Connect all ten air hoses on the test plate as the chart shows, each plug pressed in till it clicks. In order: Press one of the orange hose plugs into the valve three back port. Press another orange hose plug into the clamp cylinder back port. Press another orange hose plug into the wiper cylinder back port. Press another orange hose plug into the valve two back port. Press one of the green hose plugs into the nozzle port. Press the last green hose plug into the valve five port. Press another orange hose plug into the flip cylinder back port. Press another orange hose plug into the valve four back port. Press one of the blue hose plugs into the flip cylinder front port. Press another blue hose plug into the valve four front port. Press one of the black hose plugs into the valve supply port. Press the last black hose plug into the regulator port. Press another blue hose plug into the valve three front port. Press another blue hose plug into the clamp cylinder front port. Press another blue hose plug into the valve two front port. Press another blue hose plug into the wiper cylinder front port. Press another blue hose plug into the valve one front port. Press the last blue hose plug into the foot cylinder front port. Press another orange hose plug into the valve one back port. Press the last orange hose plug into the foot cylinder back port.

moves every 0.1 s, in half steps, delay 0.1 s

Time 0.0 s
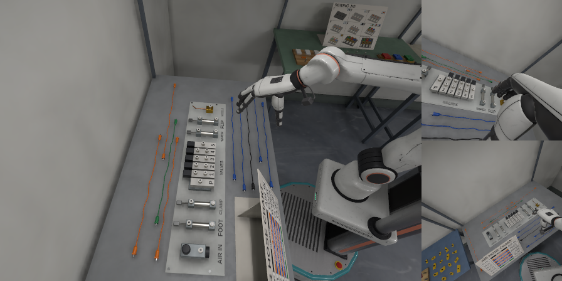C554 R557650395499600500409499542136t521485675i530648677m506649678r482650673l460647646e686586351

hold
R503496501
R503486501e500486500
R500470500e500470500
R500458500e500460500
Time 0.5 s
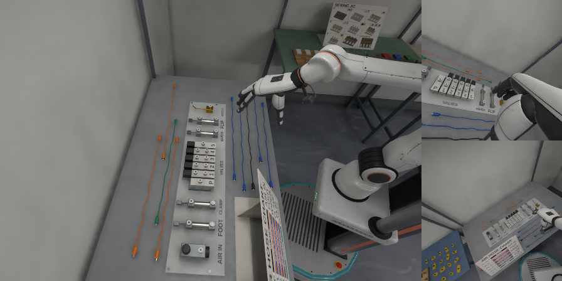C554 R557647395499600500409499542136t521485675i530648677m506649678r482650673l460647646e686583351

R502450499e500458500
R503448501e500458500
R501450502e500458500
R501456502e500460500
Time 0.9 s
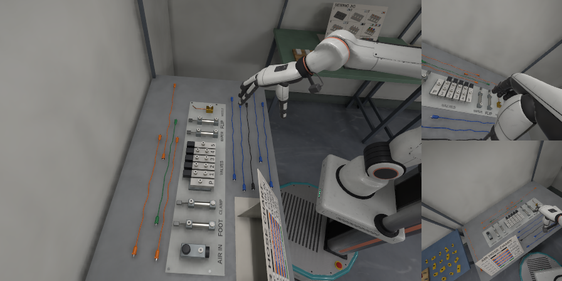C554 R557636395499600500409499542136t521485675i530648677m506649678r482650673l460647646e686574351

R502462499e500460500
R502460499e500458500
R503460501e500458500
R501456502e500458500
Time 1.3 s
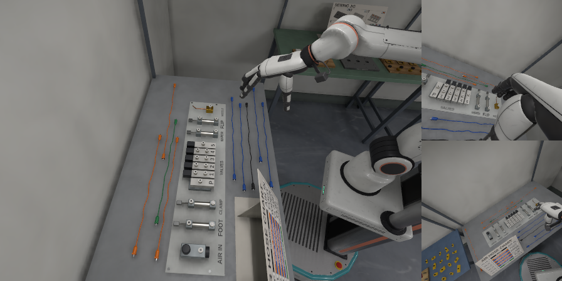C554 R557627395499600500409499542136t521485675i530648677m506649678r482650673l460647646e686565351

R501458502e500458500
R502460499e500460500
R502462499e500460500
R500464500e500460500
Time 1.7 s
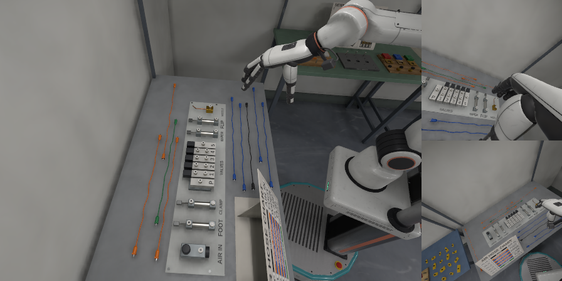C554 R557618395499600500409499542136t521485675i530648677m506649678r482650673l460647646e686556351

R501472502e500462500
Re500478500
R503496501
hold
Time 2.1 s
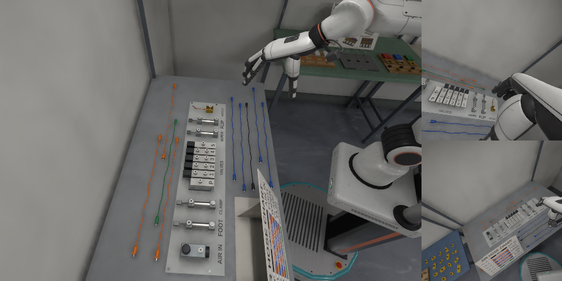C554 R557615395499600500409499542136t521485675i530648677m506649678r482650673l460647646e686551351

hold
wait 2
Ri499500500m500495500
Ri496500500m500466495r500478502l501493503
Ri494500500m501428470r501439488l503462509
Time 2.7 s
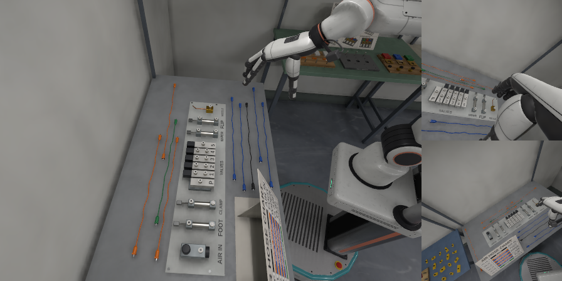C554 R557615395499600500409499542136t521485675i529648677m506639678r482645673l460645647e686551351

Ri493500499m502426443r503412448l509419487
Rm503453439r503433425l509417448
Rm502483463r502471437l506450435
Rm501496487r501497470l501491455
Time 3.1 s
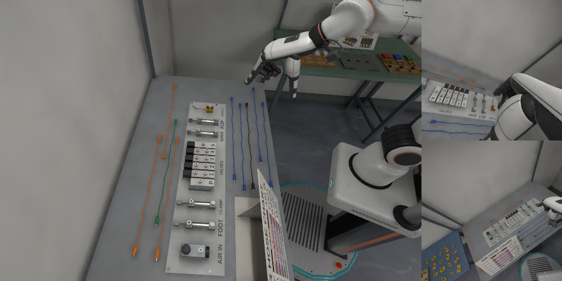C554 R557615395499600500409499542098t521484675i522643678m508564613r485556603l470553604e686551351

Rm500498492l500502482
Rt500501500i499500500m500499494r501501498l501502493
R498482501t500507501i500495500
R495464504497498499500t500512501i500490500r500500499
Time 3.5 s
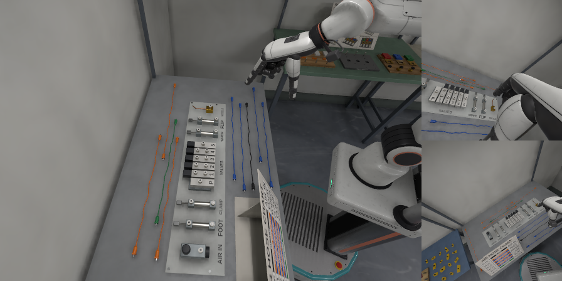C554 R556614395499600500409499542094t522487676i521642678m508562606r486557594l470556585e686551351

R482502510489494493500t500516501i500489500
R468570517481490487500t500513500i500490499
R460612520475488489500t500513500i500489500
R462614519471488495500t500513500i500488500
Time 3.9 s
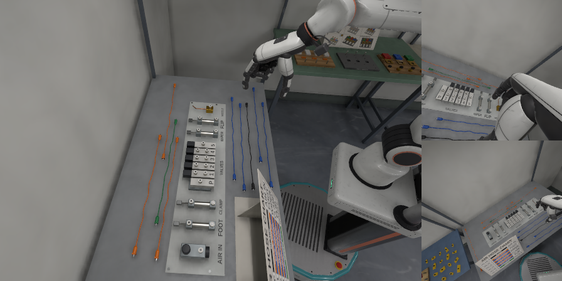C554 R551624397507599488407511535069t522504676i522627678m509562606r486557594l470556585e673550356

R470602517473490501500t500513500i500487500
R477586514477492506500t500511500i500488496
R488554508485496505500t500509496i500488488
Rt500509491i502488480
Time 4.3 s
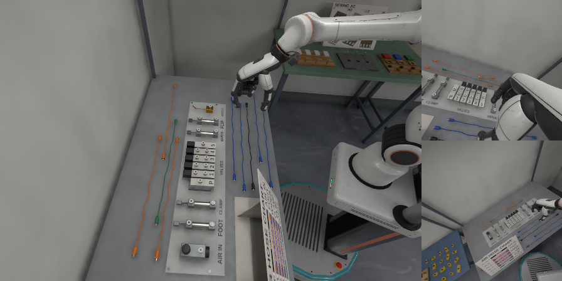C554 R545642399508596472405516526045t522519676i522609673m509562606r486557594l470556585e659552363

Rt501510483i502491483
Ri501497491
R502500499i500498498
Rt501505493i500501501
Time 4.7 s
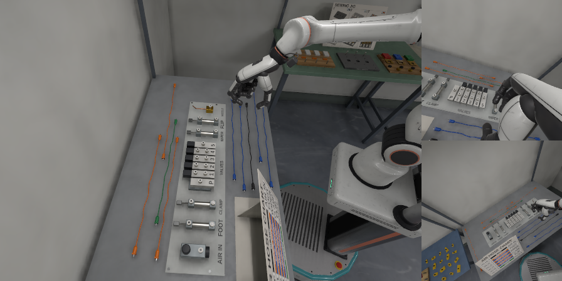C554 R545643399507596472405515526031t523529659i523601657m509562606r486557594l470556585e660552363

Rt500501498i500499500 B501498500
Rt500502501i501497499 B504489500
Rt500507502i502490496m500500496r500501497l500500497 B509476500
Rt500499500i500500499m501500500r500501500l500499500 B515463500
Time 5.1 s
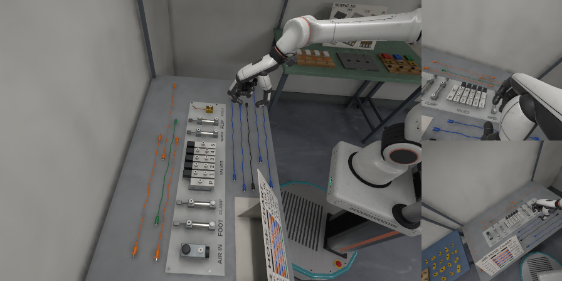C554 R545643404507596473405515526025t523533658i524597656m509562605r486557593l470556584e660552368

Rt500500496i499503501m500500501r500500501l500500501 B519454500
R501500502498500501500 B521447500
B521446500
R503498501 B520450500
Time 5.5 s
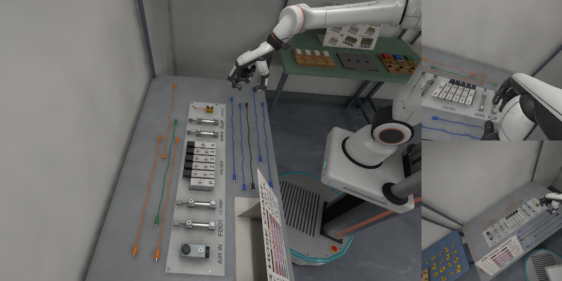C554 R546643428507596472405515526026t523533655i523600657m509562606r486557594l470556585e661552392

B517457500
B513466501
B508480500
B504493501
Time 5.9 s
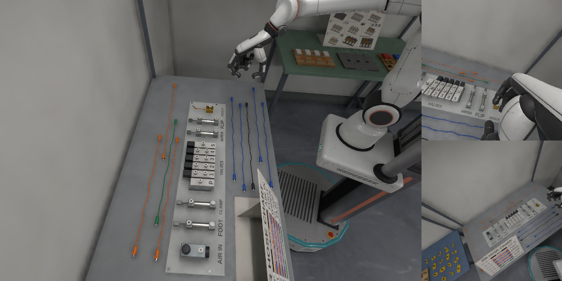C554 R547643445507596471405515526026t523533654i523600657m509562606r486557594l470556585e662552408

B508501506
B519505515
B532507525
B543509534
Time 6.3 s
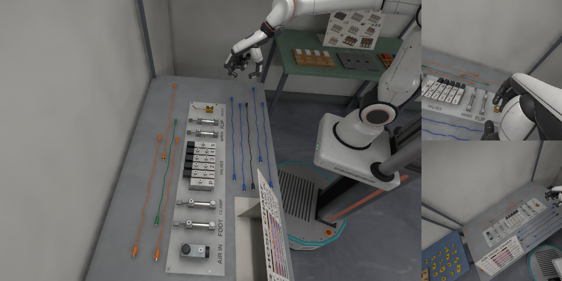C554 R538642439508596472404514522026t523533654i523600657m509562606r486557594l470556585e654552409

B551511539
B556513544
B560514548
B562514550
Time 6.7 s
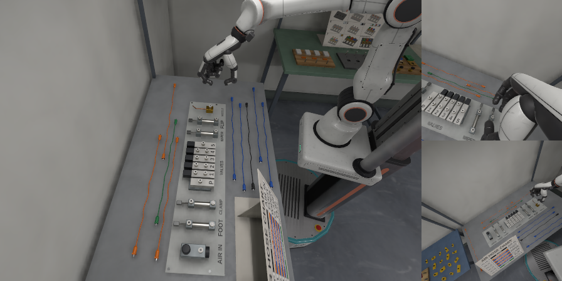C554 R508642423512596473401515509026t523533654i523600657m509562606r486557594l470556585e627552408

B561514549
B558514546
B551512540
B542509534
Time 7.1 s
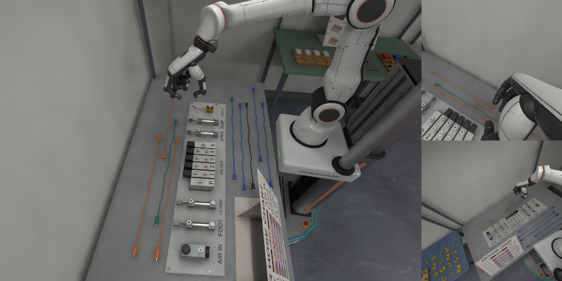C554 R480643402516596476401515495026t523533654i523600657m509562606r486557594l470556585e601552404

B533507527
B521504517
B509502508
hold
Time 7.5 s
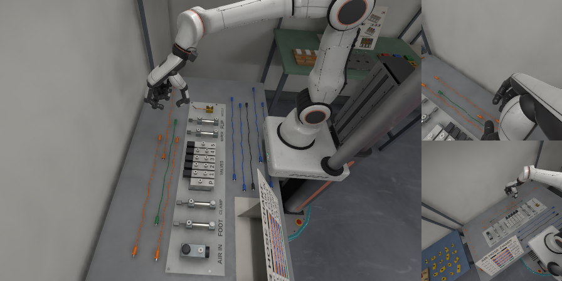C554 R470643392517596477402515490026t523533654i523600657m509562606r486557594l470556585e590552401

hold
hold
hold
R492534502490498500500
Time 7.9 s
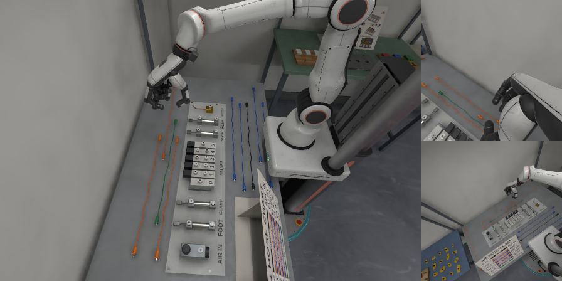C554 R470643392517596476402515490026t523533654i523600657m509562606r486557594l470556585e590552401

R484572501480496501500
R478600503472498505500
R476610503470500509500
R478616503471506511500
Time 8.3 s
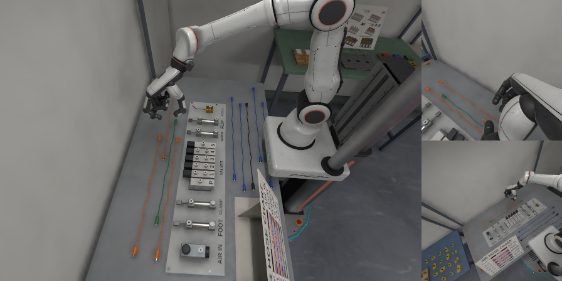C554 R465661391516590460402510485027t523533654i523600657m509562606r486557594l470556585e577556405

R482618503475510511500
R486616503481512511500
R490618504487516511500
R492616502494516510500
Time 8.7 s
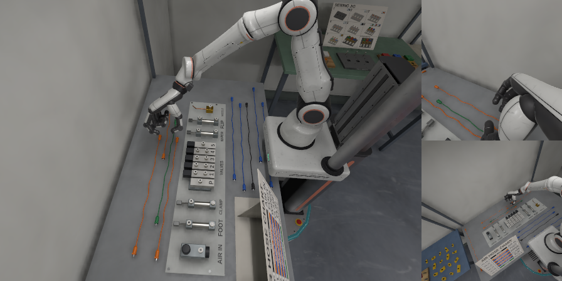C554 R461687391507584447400502491027t523533654i523600657m509562606r486557594l469556585e561564412

R496610500498514506500
R500602498500512502500
R502588498502508500500
R504566500
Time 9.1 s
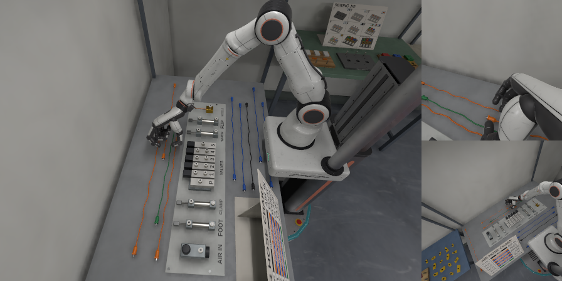C554 R459709391502584445400501498027t523533654i523600657m509562606r486557594l470556585e548574415

R504548500
R502526500
hold
hold
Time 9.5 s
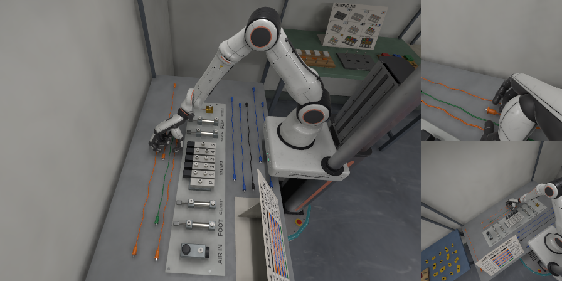C554 R460716391501584446400500498027t523533654i523600657m509562606r486557594l470556585e545578416

R502498500500502500500
hold
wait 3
R504496500
hold
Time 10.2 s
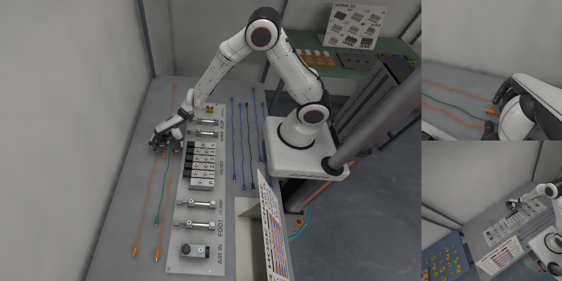C554 R460716391501584446400500499027t523533654i523600657m509562606r486557594l470556585e545578415

hold
hold
R484518493t502508500i501494500
R468534489t501513500i501489500
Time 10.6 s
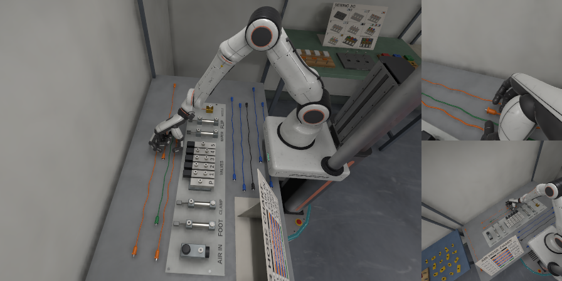C554 R458717390501584446400500499025t523534654i524599657m509562606r486557594l470556585e543579415

R472532491500502502500t501509500i501492500
R484520497t501505498i501495497m500500498r500500498l501500498
R496514500t500495500i500498500m500501500r500500499l501500500
R498512500t500498500i500496500
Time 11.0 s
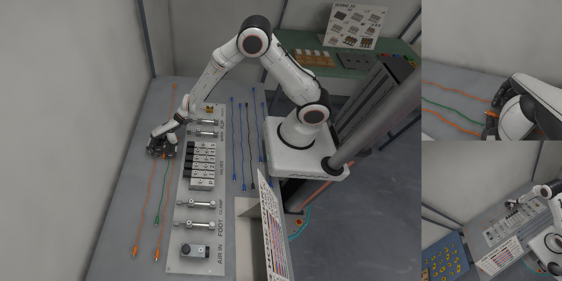C554 R454723389500584445400500500011t525543653i525590655m509562604r486557593l470556584e539584415

R500512500t500501501m500500501r500500501
R502510500t500505500
R502508500t500509498i501493497m500500499r500500499l500500499
Rt501516494i503485493m500500496r500500496l500500496
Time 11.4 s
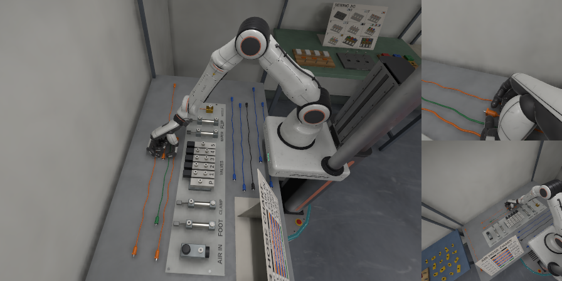C554 R454725389500584446400500500009t526544654i525587656m509561605r486557594l470556585e538586415

R502506498t499503500i501496499m500501500r500500499l500500499
Rt499506498i501494498m500500497r500501497l500500498
Rt498495504i498508504m500500503r500500503l500500502
Rt499499501i500500501m500500501r500500501
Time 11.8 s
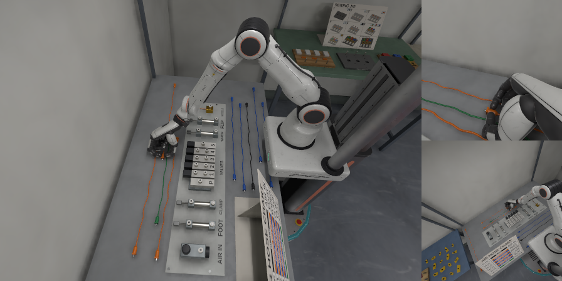C554 R454725389499584446400499500000t526551652i526581654m509562602r486557591l470556582e538586415

Rt500505499i501493498m500500498r500500498l501500498
Rt500506498i502489496m500500495r500500496
Rt499507498i501491496r500500496l501501496
Rt500508498i501491497m500500496r500500496l501501496
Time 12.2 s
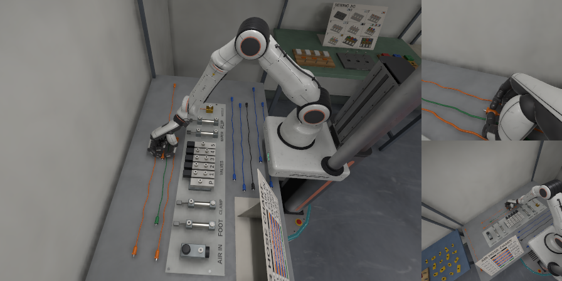C554 R454725389499584446400499500000t526551652i526580655m509562600r486557589l470556580e538586415

Rt500509497i502490496m500500496r500501496
Rt500510497m500500496r500501496l500501497
Rt500511496i502489495m500500496r500501496l500501497
R504506498t500512496i501488494m500500496l500501497
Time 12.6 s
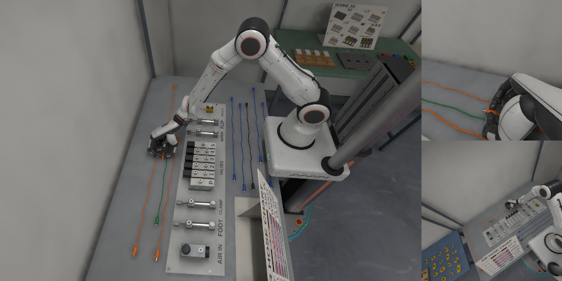C554 R454725389500584446400499500000t526551653i527579656m509562595r486558584l470558576e538586415

Ri502487494m500501496r499501497l500501497
Rt501513495r499501498
Ri503486493m500502498r499502498l500501498
hold
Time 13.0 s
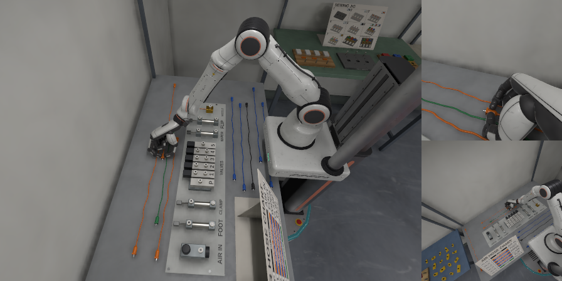C554 R454725389500584446400500500000t526551653i527579656m509563591r486559581l469559573e538586415

Rt500514495m500501498r500501499
R504504498t500511496i501489494m500500501r500500501l501499501
R504502498t499504498i500498497m500499507r500498506l501498505
R504500496512500501500t499497501i499506500m500498511r500496508l501497509
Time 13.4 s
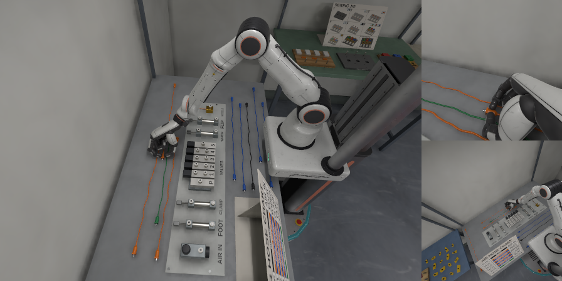C554 R454725389500584446400500500000t526551654i527579656m509563592r486559582l469558574e538585415

R504500496530500499500t499495501i498508500m500500509r500498510l500498506
R504502496528500499500t498494502i498508501m500500508
R504504498t498493502i499504501m500500503r500501505l500500502
Rt498494502i500501500m500500503l501500502
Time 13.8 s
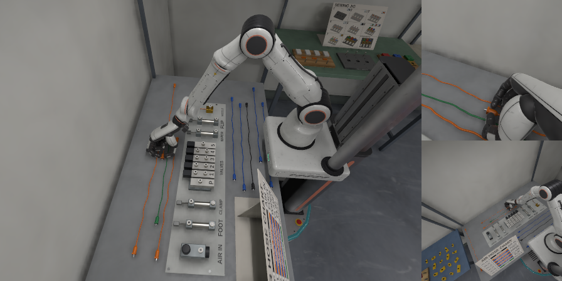C554 R454725389500591459400500500004t526549653i525588656m509562603r486557592l469556581e540581410

Rt498493503m500500502l501500502
Rt497493503l501500502
Ri499500501m500499502
Rt497494503l500499502
Rt498500502i500497500
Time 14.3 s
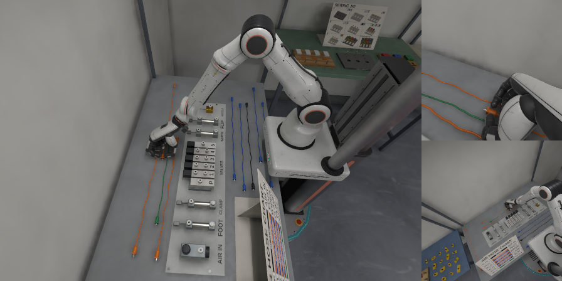C554 R453725389500591459400500500006t525547653i525587657m509562605r486557594l470556584e540581410

R506506500t499503501i501495500
Rt499504501i501495500
Ri501495500
Rt498497501i500495500
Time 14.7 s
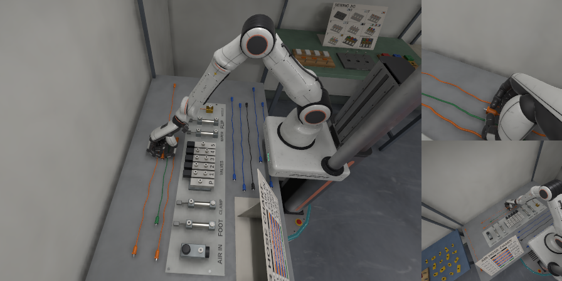C554 R454725389500591459400500500002t526549654i526583657m509561606r486557594l469555585e541581410

Ri500495500
Rt499498501i500499500
Rt499506499i501495497m500500498r500500498l501501498
Rt500512496i502490494m500499495r500500496l501501496
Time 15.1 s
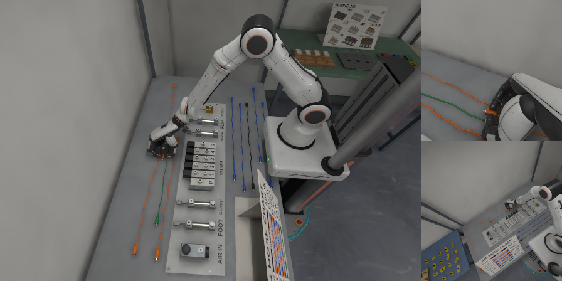C554 R454725389500591459400500500001t526548654i526580657m509561606r486557594l469555585e540581410

R504506500t501515494i503486492r500500496
Rm500500495r500500496l501501496
Rt500514495m500500495r500500496l501501496
Rr500500496
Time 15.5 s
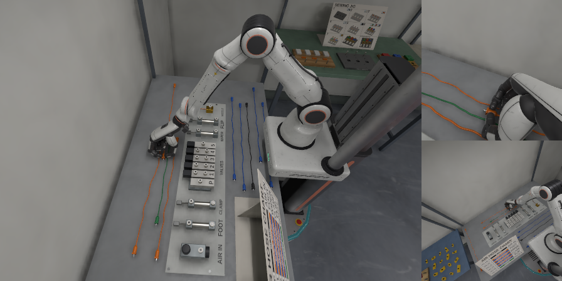C554 R454725390500591459400500500000t526550653i528578656m509561600r486557589l470556580e540581410

Rm500500496r500501496l500501497
Rt500515494i501487493m500500496r500501496l500501497
hold
Rm500500496r500501496l500501497
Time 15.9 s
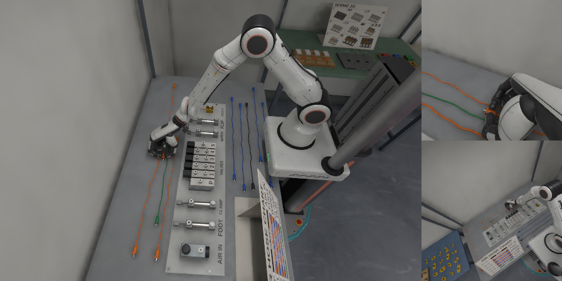C554 R454725389500591459400500500000t526550653i527578656m509561594r486558584l470558576e540581410

hold
Rm500501497r499501497l500501498
R502498500
R504468500500498502500i502487493m500502499r499502499
